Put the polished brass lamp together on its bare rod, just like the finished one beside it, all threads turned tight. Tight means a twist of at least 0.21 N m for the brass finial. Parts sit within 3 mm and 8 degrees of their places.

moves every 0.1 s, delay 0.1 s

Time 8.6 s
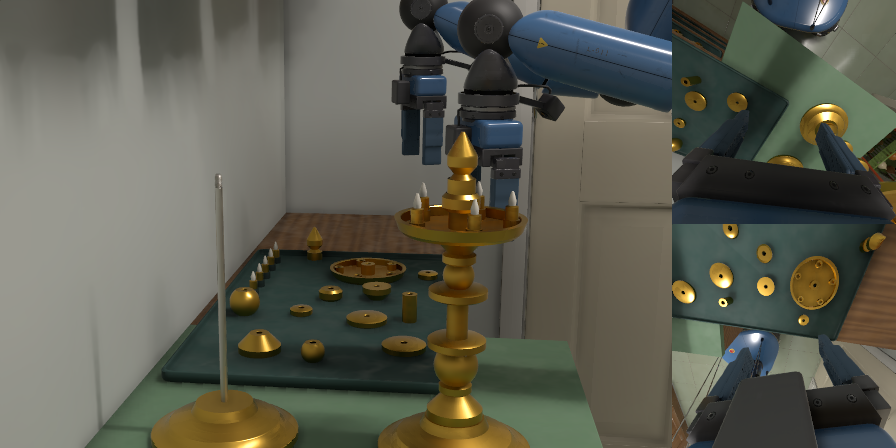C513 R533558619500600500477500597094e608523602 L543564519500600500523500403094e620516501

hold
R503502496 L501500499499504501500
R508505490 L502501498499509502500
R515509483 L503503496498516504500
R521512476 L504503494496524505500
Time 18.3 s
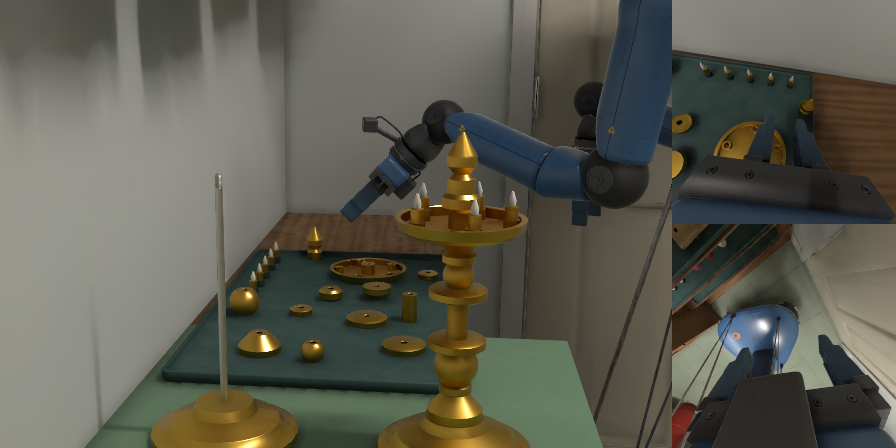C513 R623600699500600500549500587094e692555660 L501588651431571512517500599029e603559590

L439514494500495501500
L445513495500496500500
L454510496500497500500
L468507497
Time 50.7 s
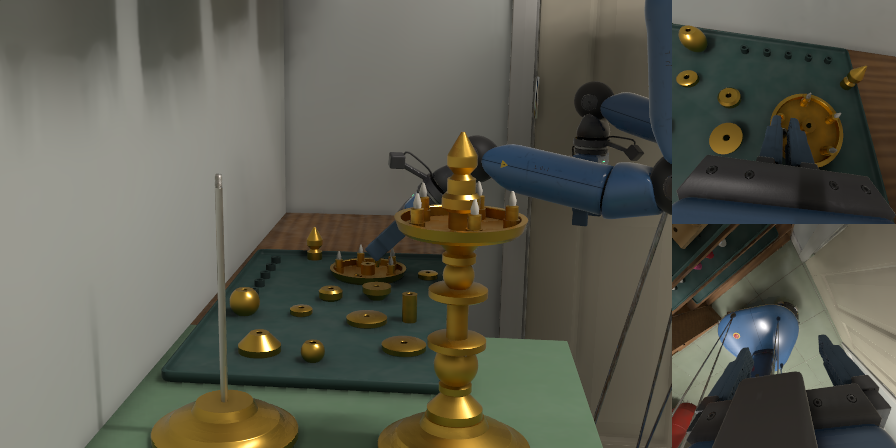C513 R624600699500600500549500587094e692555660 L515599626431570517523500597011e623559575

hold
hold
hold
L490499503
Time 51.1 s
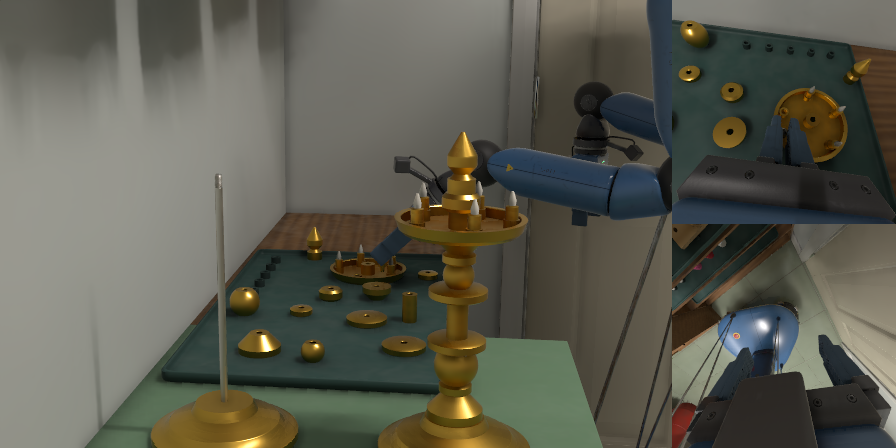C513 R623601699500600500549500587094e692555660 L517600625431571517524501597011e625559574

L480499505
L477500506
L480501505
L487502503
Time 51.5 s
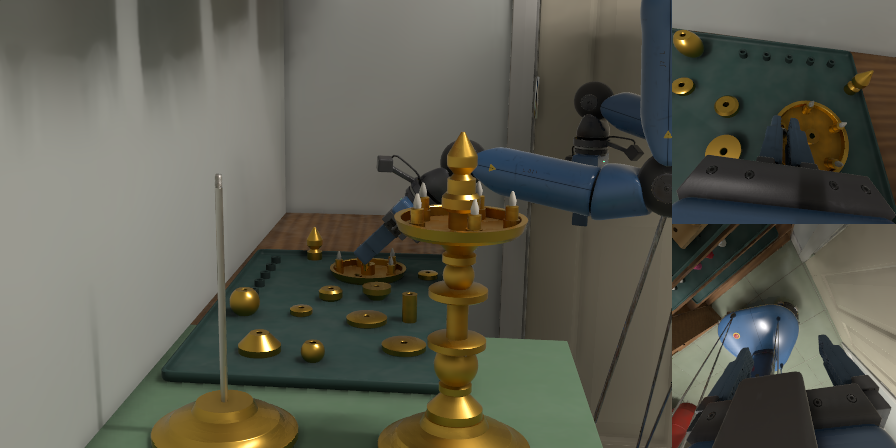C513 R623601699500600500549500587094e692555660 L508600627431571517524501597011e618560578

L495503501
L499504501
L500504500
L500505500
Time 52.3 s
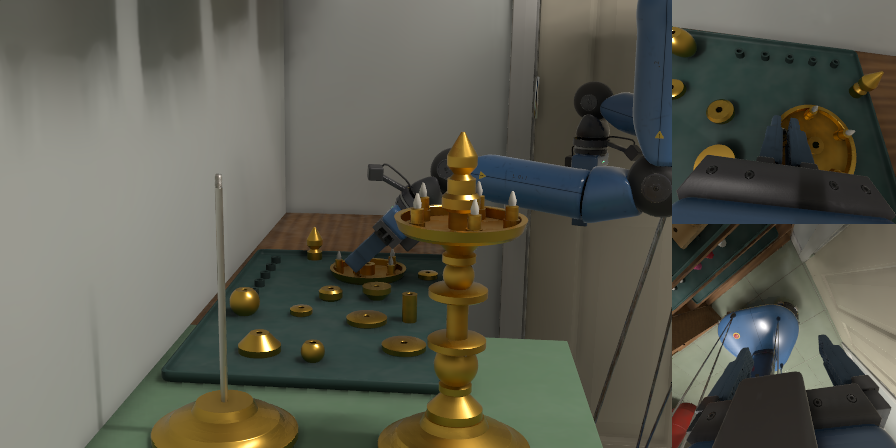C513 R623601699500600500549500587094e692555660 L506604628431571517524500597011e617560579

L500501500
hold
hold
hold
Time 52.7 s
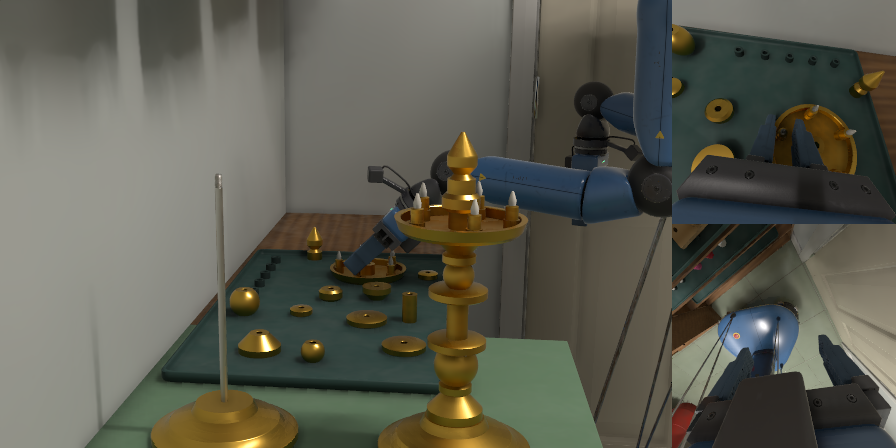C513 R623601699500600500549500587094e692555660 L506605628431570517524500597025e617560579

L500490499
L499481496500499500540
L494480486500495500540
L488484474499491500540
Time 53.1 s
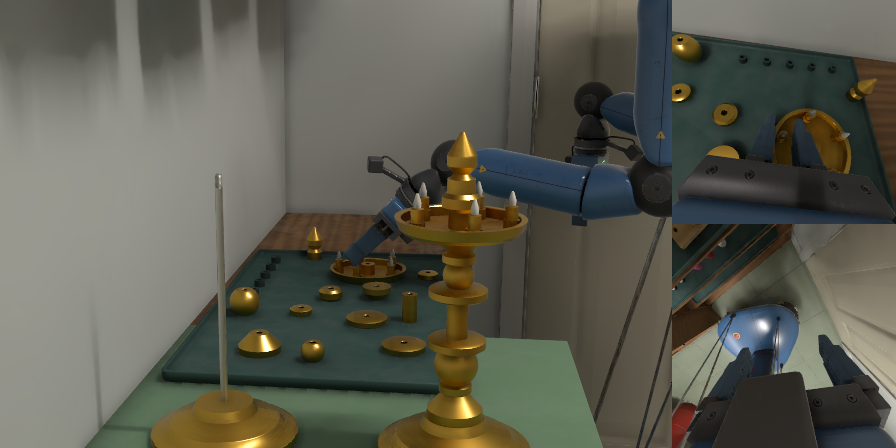C513 R623601699500600500549500587094e692555660 L505598625431570515521500598025e617560579

L482488459499485500540
L477492448500480500540
L476494444500477500540
L476496443500474500500
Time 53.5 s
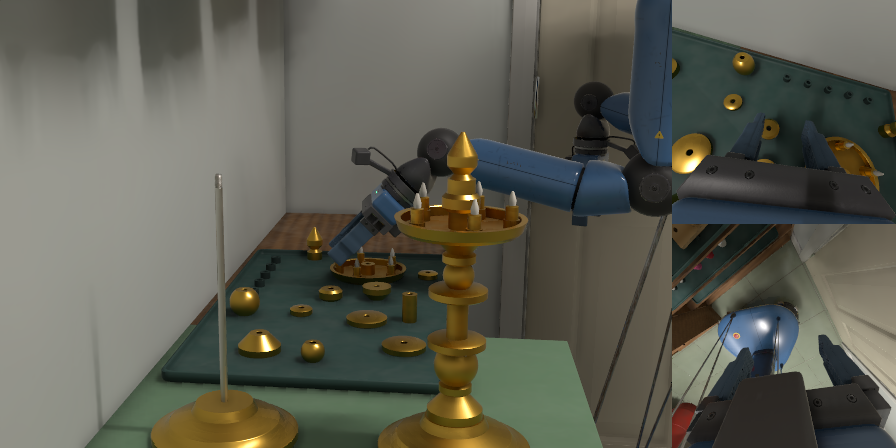C513 R623600699500600500549500587094e692555660 L498595607429571499498500600059e615560581

L477498444500473500500
L477500445500474500500
L478502446499474500500
L478504446499474500500
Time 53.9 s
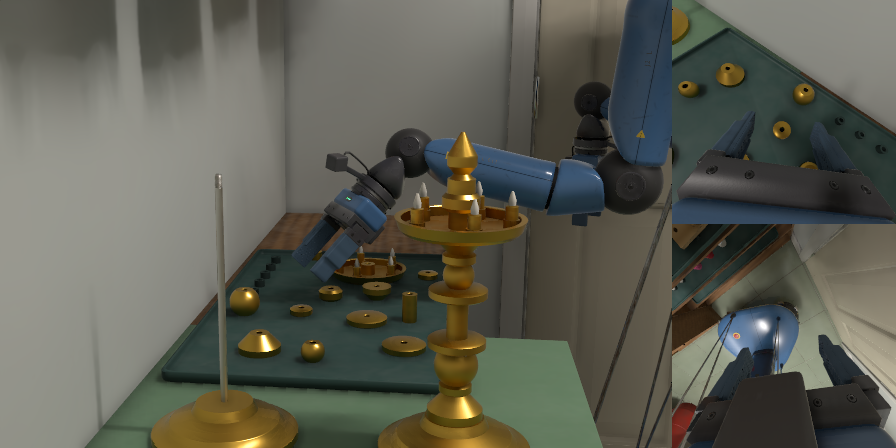C513 R623600699500600500549500587094e692555660 L488594583435571472460500592078e605560583

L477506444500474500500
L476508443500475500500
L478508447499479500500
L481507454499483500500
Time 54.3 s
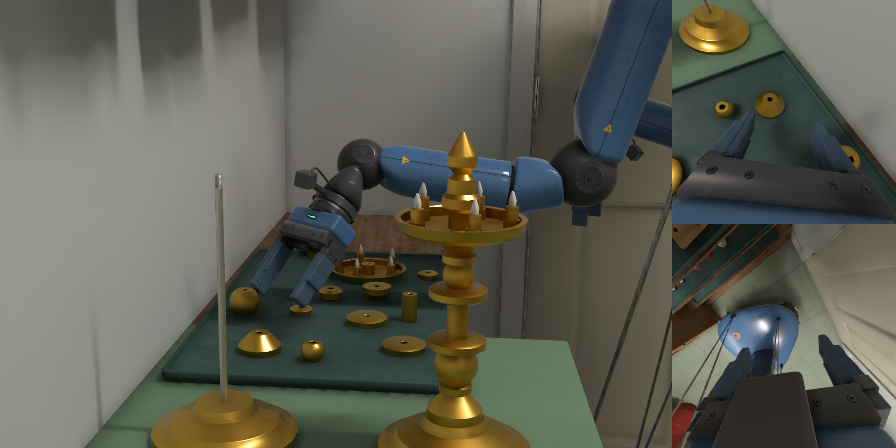C513 R623600699500600500549500587094e692555660 L478597558450571450429500570078e589557583

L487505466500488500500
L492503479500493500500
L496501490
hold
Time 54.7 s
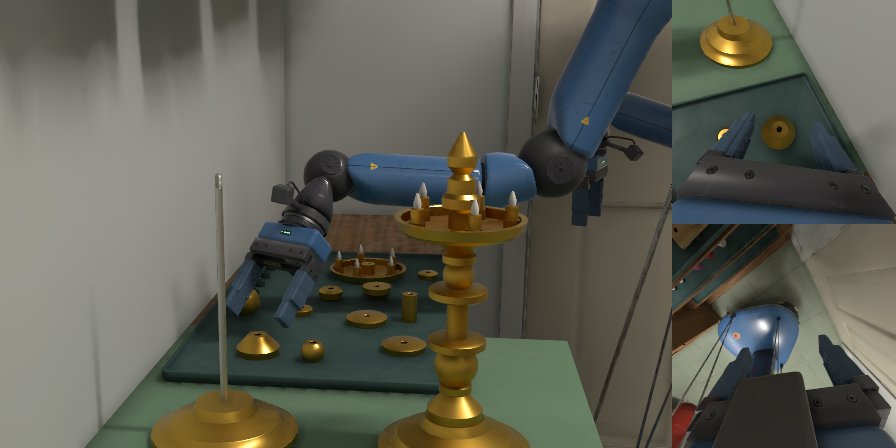C513 R623600699500600500549500587094e692555660 L473599545459571443419500559078e577553581

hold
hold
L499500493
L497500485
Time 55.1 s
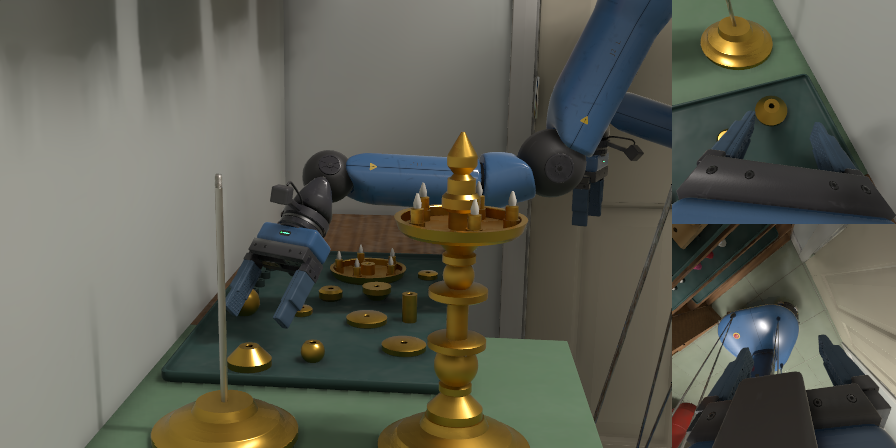C513 R623601699500600500549500587094e692555660 L472599544459571443419500559078e576553580

L495500478
L495500475
L497500478
L498499485
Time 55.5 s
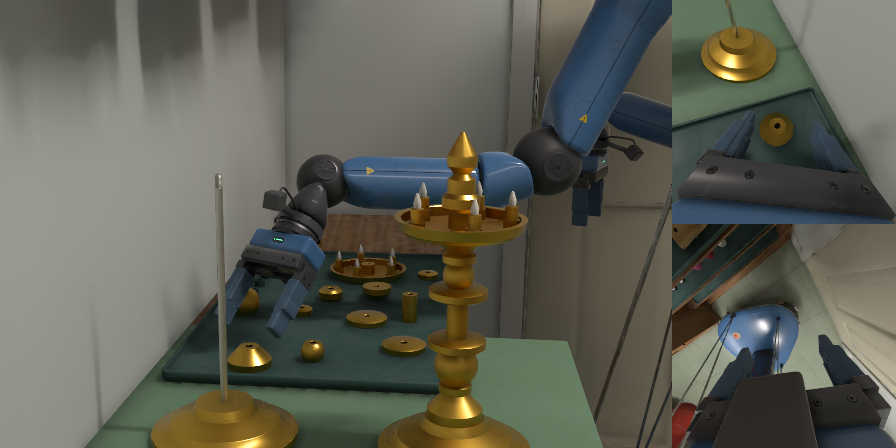C513 R623600699500600500549500587094e692555660 L471599535459571443419500559078e574552578

L499499493
hold
hold
L500510500
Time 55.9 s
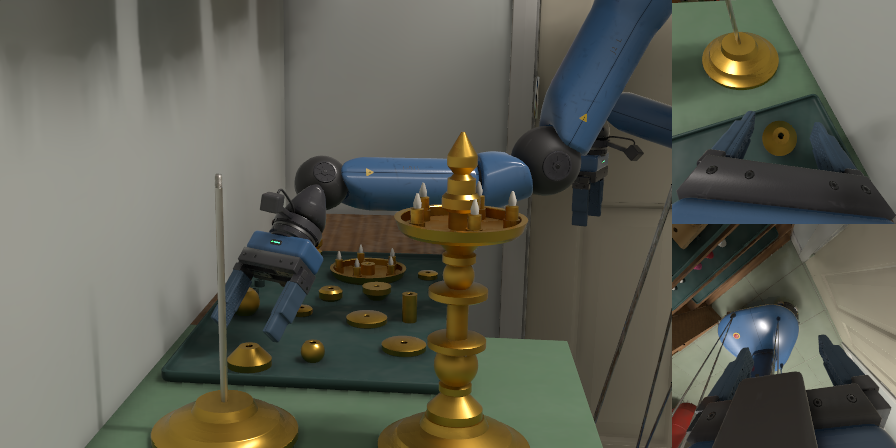C513 R623601699500600500549500587094e692555660 L470599532458571443419500559078e574552577

L500520500
L500521500
L500518500
L501511500
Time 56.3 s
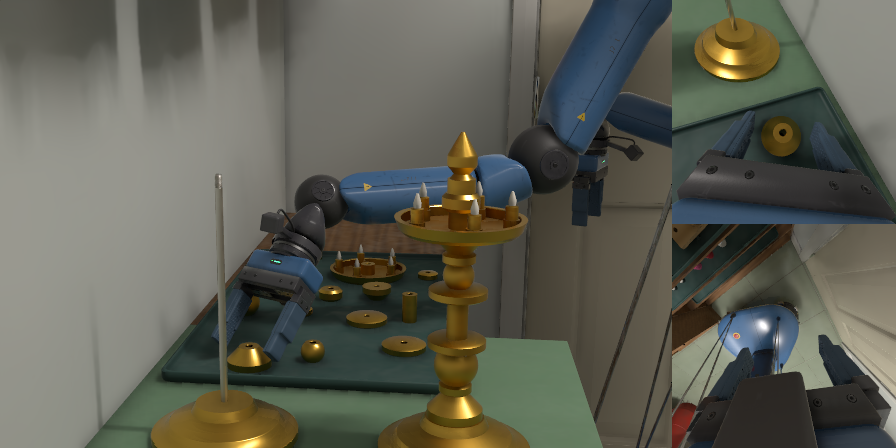C513 R623600699500600500549500587094e692555660 L470608532459571443419500559078e572551576

hold
hold
L500499500500501500468
L500500500
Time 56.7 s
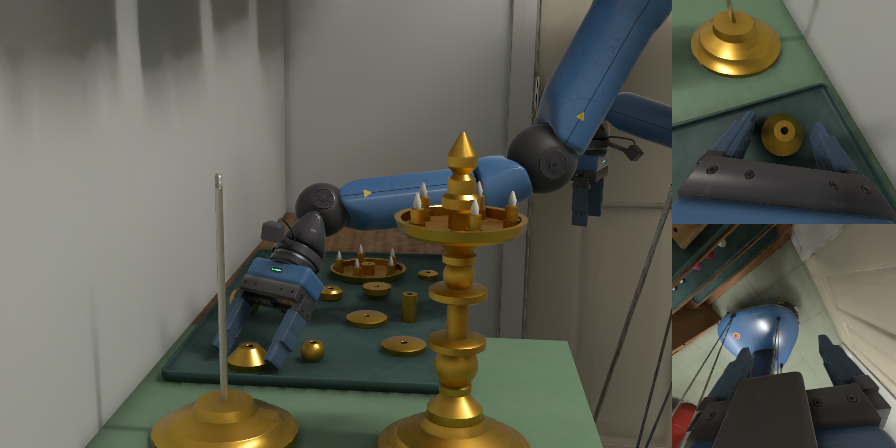C513 R623600699500600500549500587094e692555660 L470609532458571443419500559078e572551576

hold
hold
L500500500
hold
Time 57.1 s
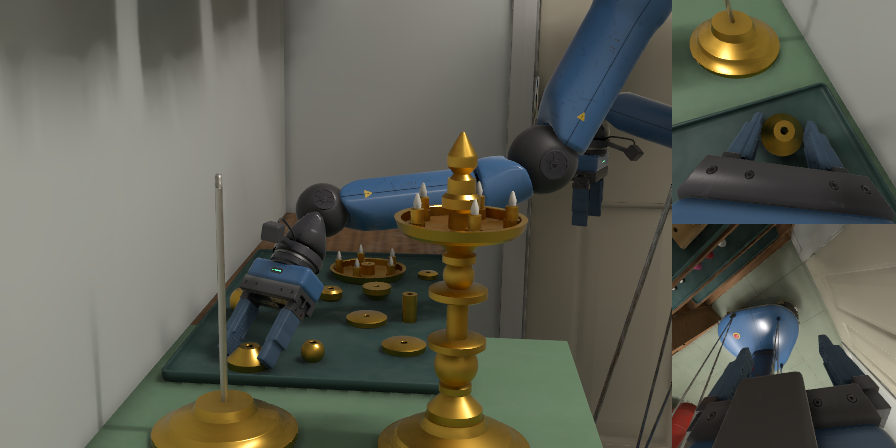C513 R623600699500600500549500587094e692555660 L470609532458571443420500559057e572551576

hold
hold
L500490500
L500479500
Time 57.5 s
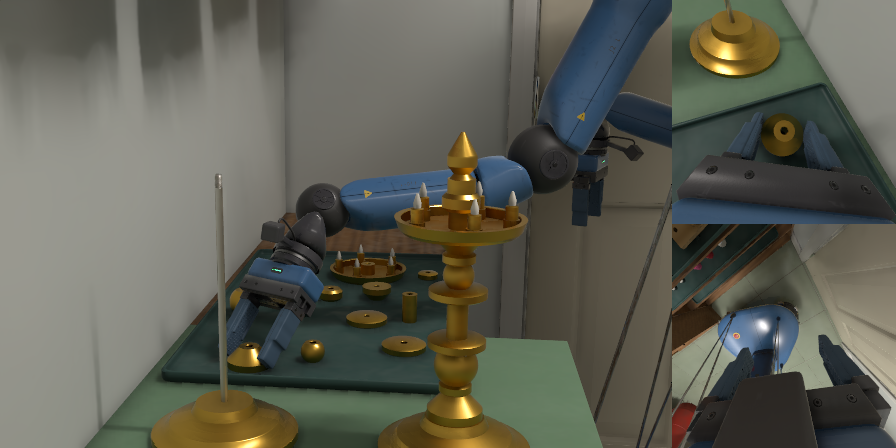C513 R623601699500600500549500587094e692555660 L470609532458571443420500559057e572551576

L500463496
L502452492
L502445482500501500500
L503443473500502500500
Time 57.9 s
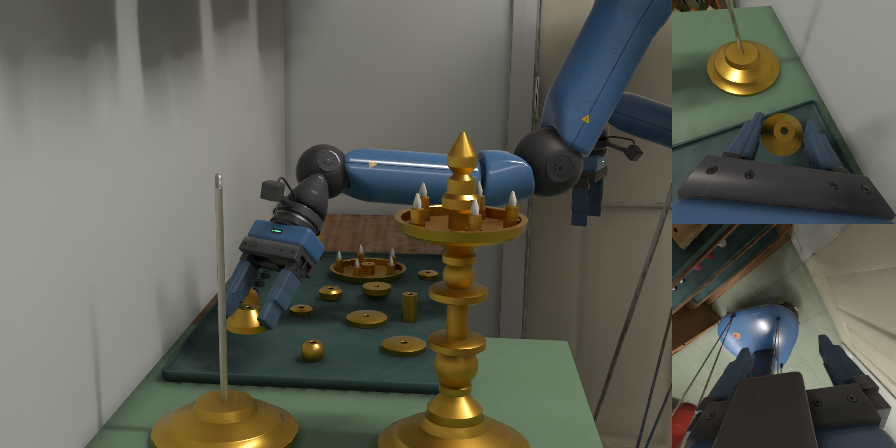C513 R623600699500600500549500587094e692555660 L471589528458571444420500560057e574552575

L503444467499502501500
L504445465499502501500
L505446465500502500500
L505446466500502500500
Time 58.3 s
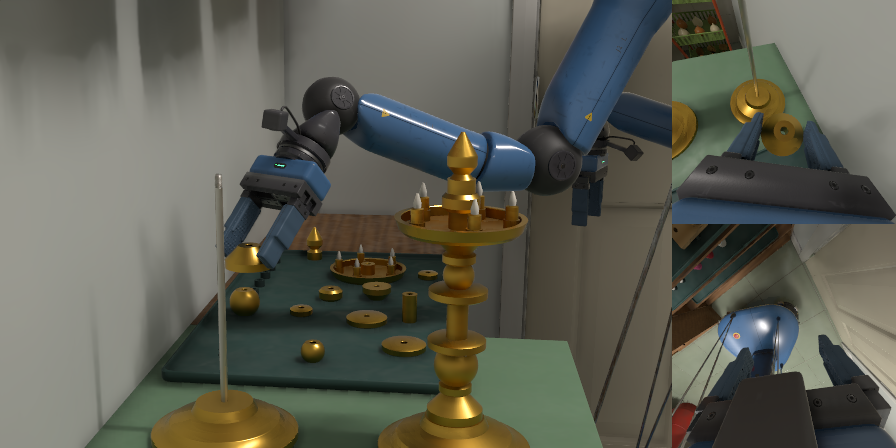C513 R623600699500600500549500587094e692555660 L473566513456571445422500563057e571549569

L505446466499502500500
L504447466499502500500
L504452469
L504460474500501501500
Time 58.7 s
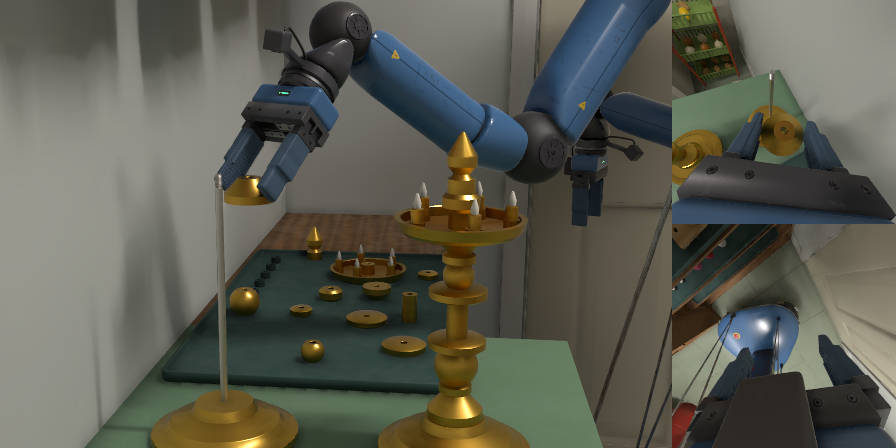C513 R623600699500600500549500587094e692555660 L475544499454571446424500565057e564543559

L503470482
L502480489
L501490495499500500500
hold
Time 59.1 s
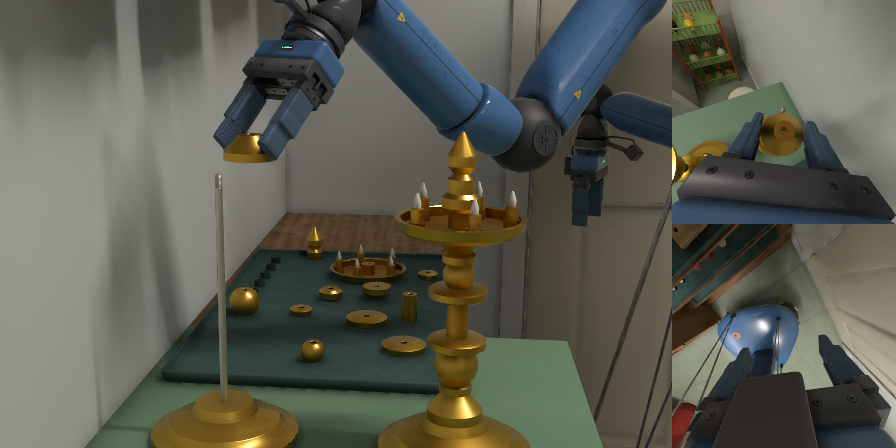C513 R623600699500600500549500587094e692555660 L475535493454571447425500566057e561539555

hold
L493498492
L486498484
L485499482
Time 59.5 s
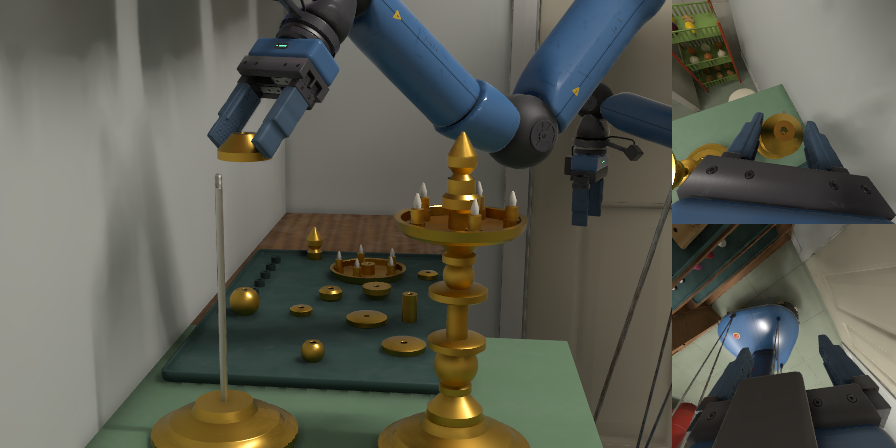C513 R623601699500600500549500587094e692555660 L473535490454571446425500566057e560538554

L487501484
L491502490
L496503496
L499503500
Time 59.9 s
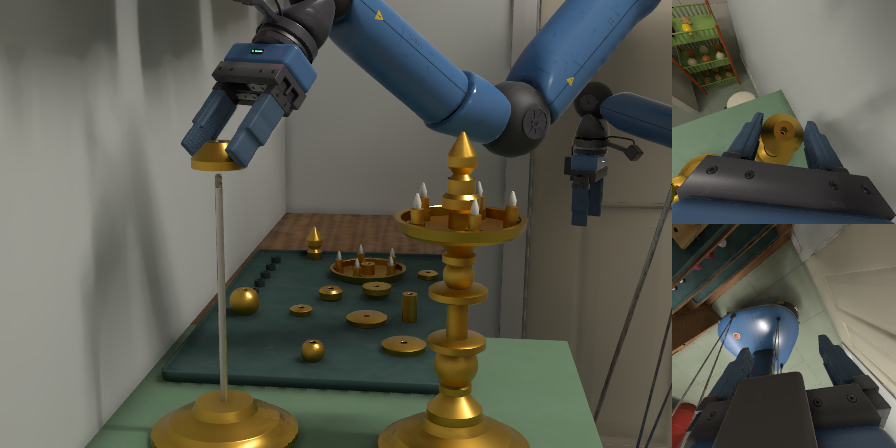C513 R623600699500600500549500587094e692555660 L468537484454571447425500566057e556534550

L501503501
L501504501
L501505500
L501509500
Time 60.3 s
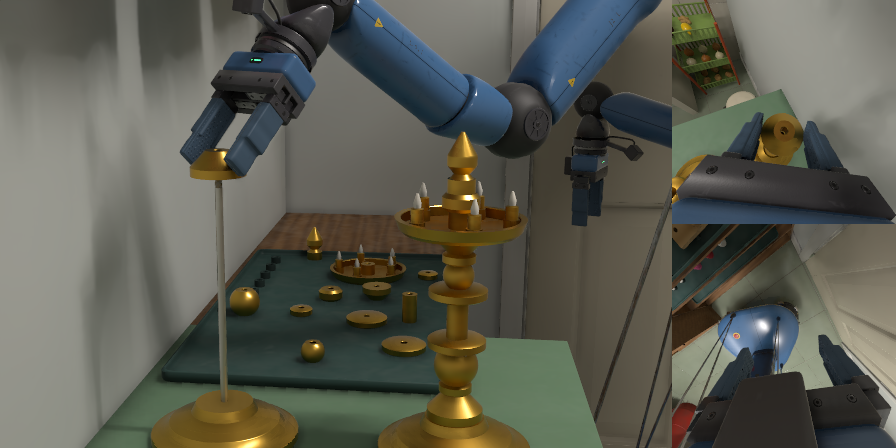C513 R623600699500600500549500587094e692555660 L468539484454571447425500566057e557535551

L501514500
L501522501
L501529501
L501536501
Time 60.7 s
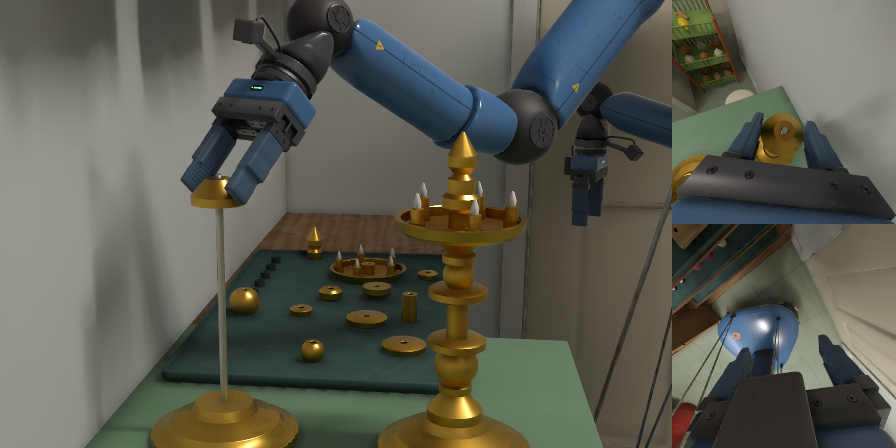C513 R623600699500600500549500587094e692555660 L468547484454571447425500566057e559536552

L501542500
L500544500
L501545501
L501545501
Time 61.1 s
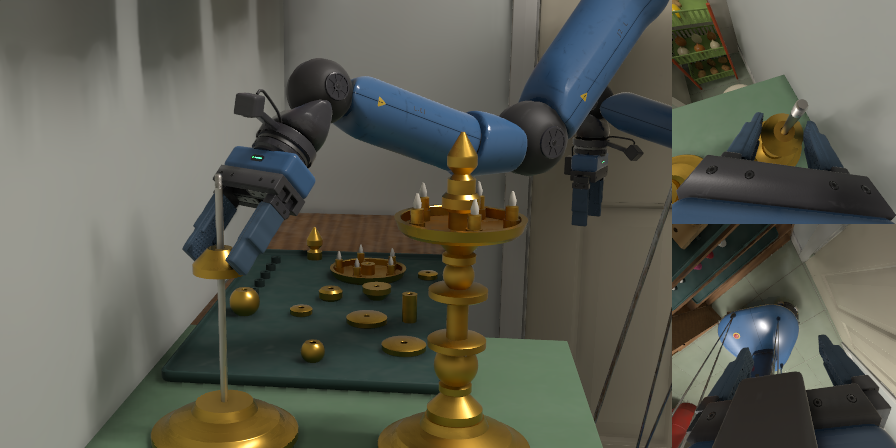C513 R623600699500600500549500587094e692555660 L468566484454571447424500566057e563540554

L501545501
L501544501
L501542501
L501535500
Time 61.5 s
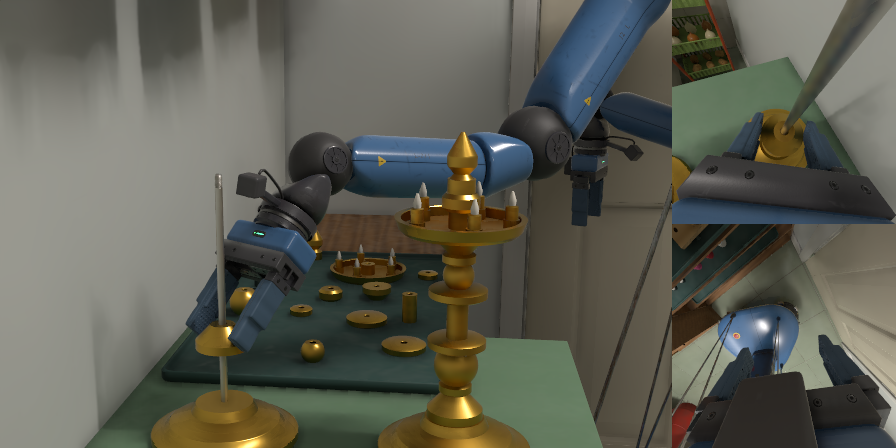C513 R623600699500600500549500587094e692555660 L468590484454571447425500566057e565542555

L501527500
L501519501
L500511501
L500504501
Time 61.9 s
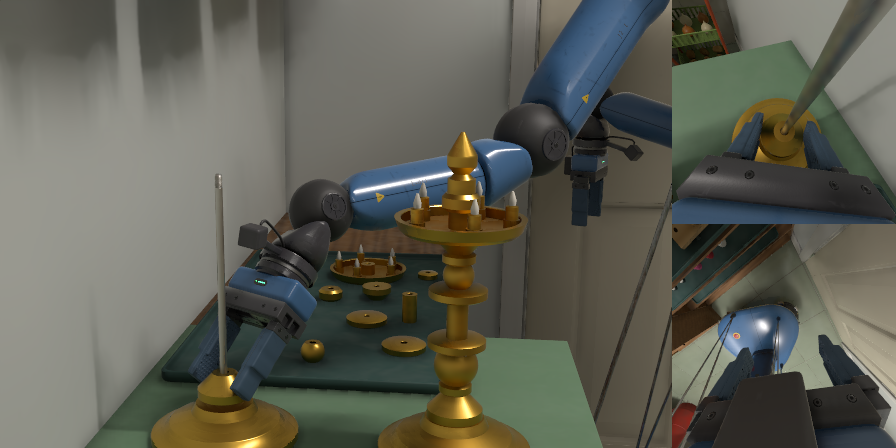C513 R623600699500600500549500587094e692555660 L468599484454571447425500566057e564541554

hold
hold
L501499500
L501499500
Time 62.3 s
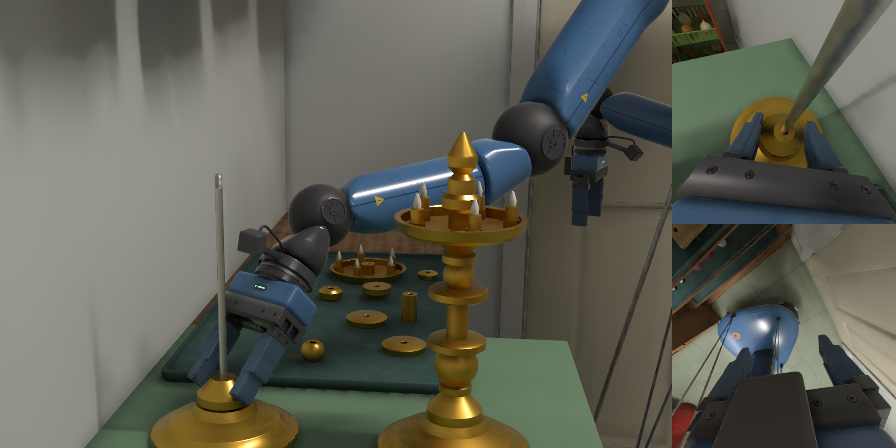C513 R623600699500600500549500587094e692555660 L468600484454571447425500566057e563541554

L501498500
L502498500
hold
L503498500
